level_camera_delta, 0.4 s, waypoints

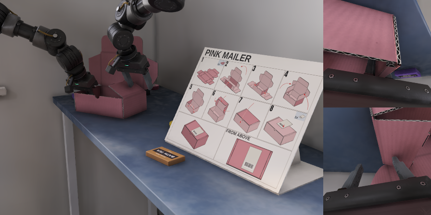R -80 295 1423, 26 86 43, -85 -1 53, 74. L -279 385 1551, 26 87 41, -85 0 53, 9. Base. Camera 406, 0 26 97, 100 1 0

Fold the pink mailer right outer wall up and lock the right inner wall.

R474532518499500500489 L501506500501500500495 B500500500
